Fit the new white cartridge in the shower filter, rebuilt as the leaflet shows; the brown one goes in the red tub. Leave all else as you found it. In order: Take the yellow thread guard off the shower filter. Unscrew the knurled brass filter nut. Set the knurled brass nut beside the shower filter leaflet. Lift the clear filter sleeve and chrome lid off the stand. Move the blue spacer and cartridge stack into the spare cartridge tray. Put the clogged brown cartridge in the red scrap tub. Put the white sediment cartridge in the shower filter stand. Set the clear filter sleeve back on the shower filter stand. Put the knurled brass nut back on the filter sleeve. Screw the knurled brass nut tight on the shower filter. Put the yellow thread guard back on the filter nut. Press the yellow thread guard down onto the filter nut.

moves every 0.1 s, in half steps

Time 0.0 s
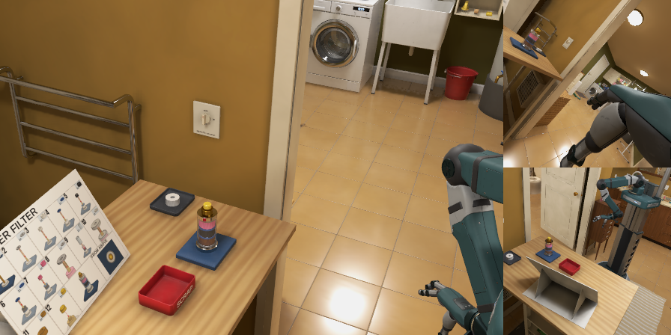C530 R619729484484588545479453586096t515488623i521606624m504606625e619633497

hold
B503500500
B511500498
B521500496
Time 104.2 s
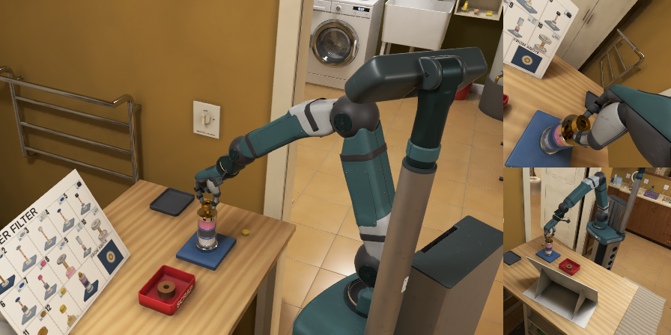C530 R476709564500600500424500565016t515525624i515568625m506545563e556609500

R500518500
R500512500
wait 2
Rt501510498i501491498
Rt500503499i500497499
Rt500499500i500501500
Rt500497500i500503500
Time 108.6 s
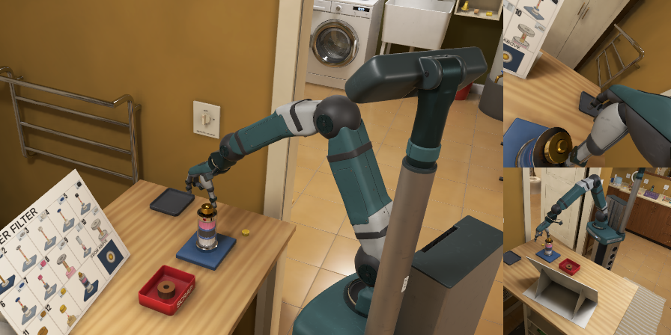C530 R470713575500600500426500567061t511494624i515596625m506543574e549613508

R507500483500500500500t507497500
R503500482500498500500t507499500
R499500482t507503501
R493500484498498499500t505505501
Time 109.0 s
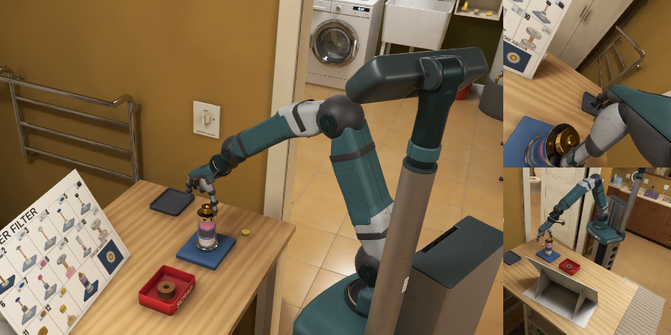C530 R471713571500600500425500566065t516490623i515596625m506543574e550612506

R493500486498498499500t503506501
R495500491500498500500t503508501
Rt501508501
Rt501508501
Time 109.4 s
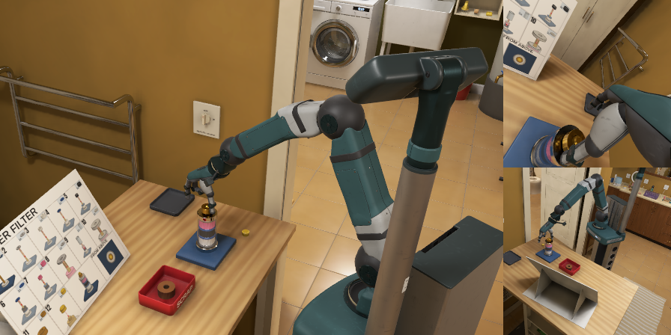C530 R470713569500600500424500565061t518494624i515596625m506543574e550612505

Rt500507501
Rt500508501
R492500499t499508501
R485500494500498500500t499509502
R481500494500496500500
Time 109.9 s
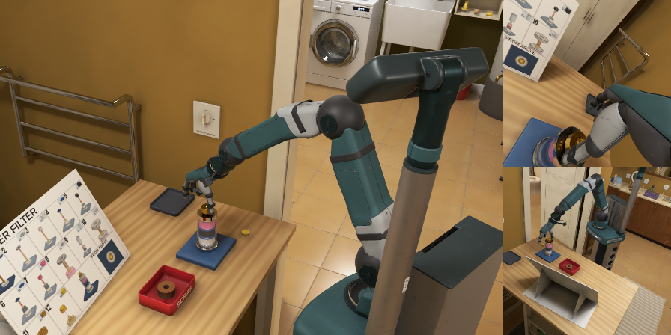C530 R469713568500600500423501564062t516493624i515596625m506543574e550612505

R479500498t500510502
R480500501500498500500t500512502
R480500503t499513502
R480500507502498501500t498513502
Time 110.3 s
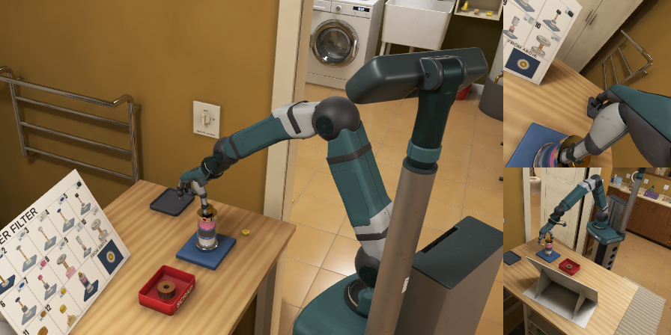C530 R465713568501600499422501563059t520496625i515596625m506543574e548613506

R481500510t496512501
R484500513t493510501
R488500513t492506500
R492500514500500500500t491502499
